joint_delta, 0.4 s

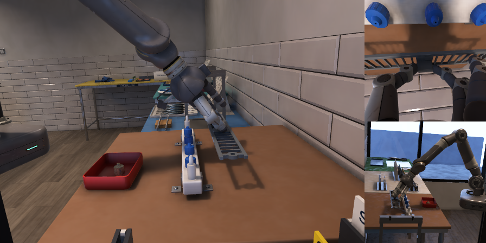R joints -2 22 29 113 -38 15 -55, 635 304 109, 51 31 -80, -35 93 13, 30, tips 0 -28 175, 30 104 172, 0 25 177, -30 103 173. Torso joints 707. Camera 799 -387 296, -36 90 -25, 93 35 -5

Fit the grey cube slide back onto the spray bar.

R694391669594659512343486t500519493i500491504m500471488r500505497
